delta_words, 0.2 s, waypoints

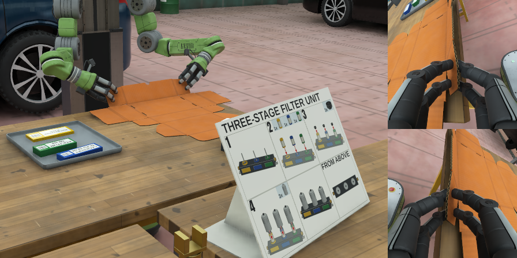R -293 556 1932, 80 54 28, 55 -45 -71, 0, tips 18 -8 147, 18 5 146, -18 7 146, -18 -6 146. L -26 557 2130, -51 53 -68, -51 45 74, 0, tips 18 9 146, 18 -5 146, -18 -7 146, -18 7 146. Base. Camera 602, 1 33 94, 100 -3 0

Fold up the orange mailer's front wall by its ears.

R right 14 up 2 near 18 tipaway 24 cw 3 tipleft 17t500516492i500480489m500477487r500522487 L right 18 up 1 near 19 tipaway 24 ccw 3 tipleft 18t500484492i500520489m500523487r500479489 B500500500
